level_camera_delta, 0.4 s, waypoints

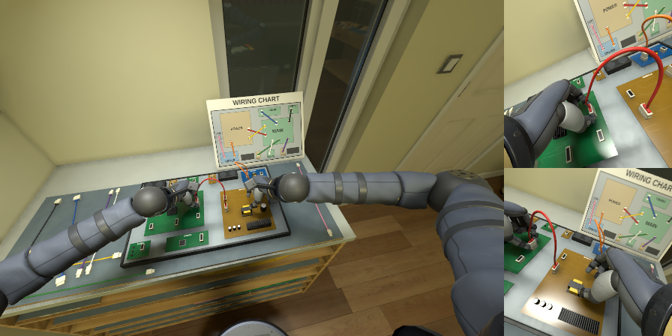R -6 531 372, -37 93 -7, -19 -1 98, 19, tips 15 23 125, 15 71 126, 6 43 74, -10 40 66, -21 39 59. L -198 559 386, 29 95 10, 23 3 -97, 6, tips 15 -34 124, 16 -64 126, 6 -45 62, -10 -43 56, -21 -41 51. Base. Camera 625, 0 71 70, 100 0 0

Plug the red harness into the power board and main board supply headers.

R500501502500500500499t500500500i500500500m500500500r500500500l500500500 L499510500497500501494t504466483i506537481m500500500r500500500l500500500 B500500500
